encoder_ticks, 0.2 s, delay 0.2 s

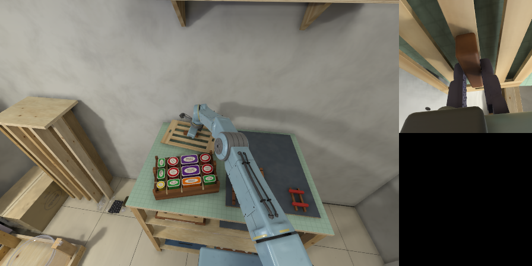R joints -19 79 16 32 -20 61 102, 765 341 48, 20 31 -93, -98 15 -16, 17. Torso joints 546. Camera 23 196 739, 73 10 -68, 13 -99 0
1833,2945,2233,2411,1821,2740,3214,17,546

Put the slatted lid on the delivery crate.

1862,2816,2285,2551,1780,2746,3234,0,546
